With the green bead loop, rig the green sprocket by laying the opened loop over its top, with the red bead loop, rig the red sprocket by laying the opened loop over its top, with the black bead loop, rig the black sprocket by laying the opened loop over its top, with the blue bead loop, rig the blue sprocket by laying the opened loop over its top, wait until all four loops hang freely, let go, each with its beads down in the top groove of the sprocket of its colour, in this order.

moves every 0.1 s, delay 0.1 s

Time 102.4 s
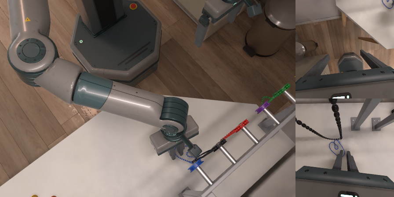C572 R524724276512597477411500454017e437642321 L554688366500600500422500437128e597626439

R501505498
R501505498
R500505499
R500505501
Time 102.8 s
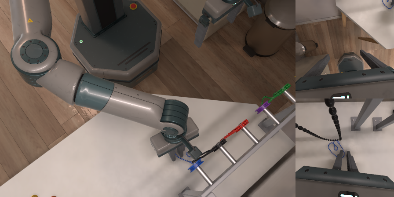C572 R525726275512597477411500454017e438643321 L554688366500600500422500437128e597626439

R500505501
R500504501
hold
R500499501
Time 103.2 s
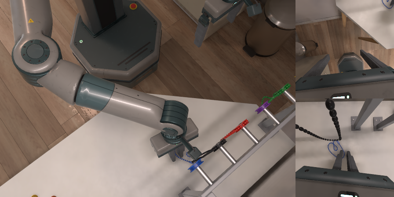C572 R525727275512597477411500454017e439644321 L554688366500600500422500437128e597626439

hold
hold
hold
hold
hold
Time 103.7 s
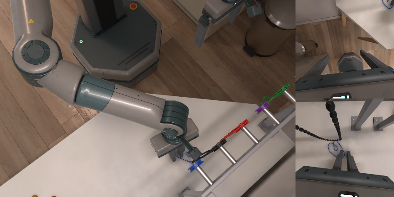C572 R525727275512597477411500453017e439644321 L554688366500600500422500437128e597626439

R500499502500500500490
hold
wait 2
R499499501
R499499501500500500497
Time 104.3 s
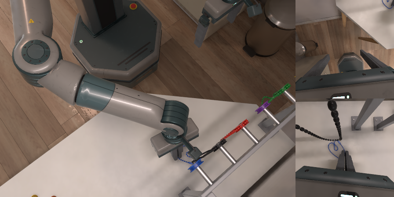C572 R525727275512597477411500453004e439644321 L554688366500600500422500437128e597626439

hold
R499499501500500500505
hold
hold
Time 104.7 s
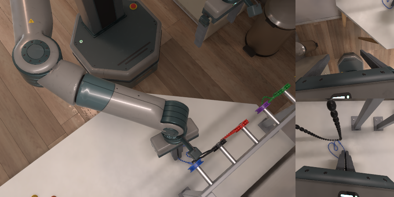C572 R525727275512597477412500453004e439644321 L554688366500600500422500437128e597626439

hold
hold
hold
hold
